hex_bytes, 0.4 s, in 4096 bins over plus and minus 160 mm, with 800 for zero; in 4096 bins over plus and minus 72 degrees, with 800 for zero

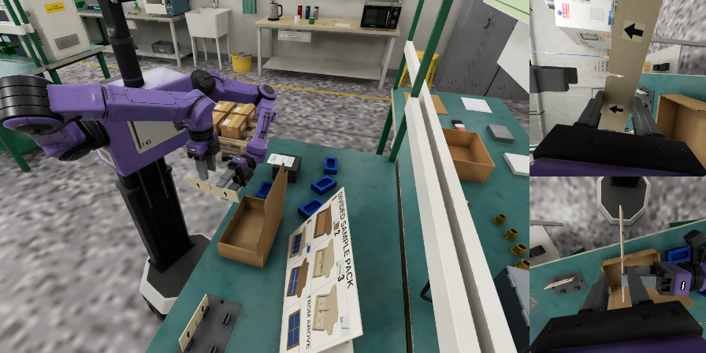R -179 525 670, -1 100 -1, 39 1 92, 35. L -137 607 671, -49 13 -86, 17 98 6, 49. Base. Camera 820, 0 63 77, 100 0 0

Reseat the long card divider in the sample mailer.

80980B803800800800A157FA7E37D68477B97BD93E800800800
